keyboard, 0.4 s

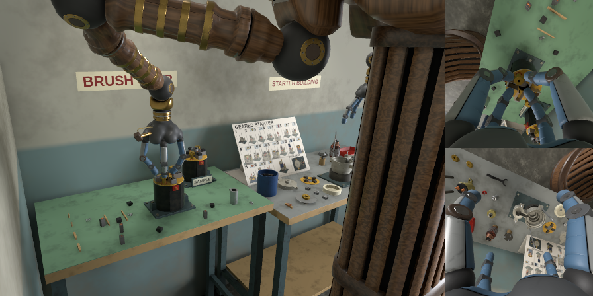R 701 313 1469, 0 100 0, -99 0 -16, 195, tips 0 -110 179, 109 0 179, 0 109 179, -109 0 179. L -191 408 998, 0 100 0, -98 0 -22, 38, tips 0 29 178, 28 0 178, 0 -29 178, -29 0 178. Base. Camera 1373, 1 31 95, 100 -3 0

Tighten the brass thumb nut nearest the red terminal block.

L> f13 q1 x7 thumb 0 -1 2 index 1 0 3 middle 0 0 3 ring 0 0 3
